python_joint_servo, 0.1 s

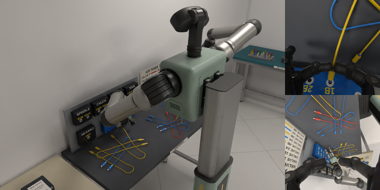R joints 36 115 -54 109 -52 46 -59, 347 -493 346, 18 55 -82, -95 32 0, 20, tips 0 -20 129, 23 99 132, 0 18 131, -23 103 129. L joints 48 13 -70 75 -68 -53 42, 558 8 56, 30 -2 -95, -3 100 -3, 1, tips 0 11 128, 23 -78 145, 0 -8 131, -23 -87 142. Torso joints 875. Base. Camera -527 971 1077, 60 -65 -47, -74 -67 -2
right.servo_j([0.630, 2.002, -0.943, 1.894, -0.903, 0.797, -1.034])
right.gripper.move(0.020)
right.move_thumb(0.000, -0.020, 0.129)
right.move_index(0.023, 0.099, 0.132)
right.move_middle(0.000, 0.018, 0.131)
right.move_ring(-0.023, 0.103, 0.129)
left.servo_j([0.844, 0.221, -1.216, 1.314, -1.179, -0.928, 0.732])
left.gripper.move(0.001)
left.move_thumb(0.000, 0.011, 0.128)
left.move_index(0.023, -0.078, 0.145)
left.move_middle(0.000, -0.008, 0.131)
left.move_ring(-0.023, -0.087, 0.142)
torso.move(0.875)
base.move(0.000, 0.000, 0.000)

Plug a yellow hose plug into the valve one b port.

right.move_thumb(0.000, -0.020, 0.128)
right.move_index(0.023, 0.104, 0.128)
right.move_middle(0.000, 0.019, 0.131)
left.servo_j([0.845, 0.213, -1.208, 1.299, -1.188, -0.924, 0.740])
left.gripper.move(0.000)
left.move_thumb(0.000, 0.007, 0.126)
left.move_middle(0.000, 0.000, 0.126)
left.move_ring(-0.023, -0.088, 0.141)
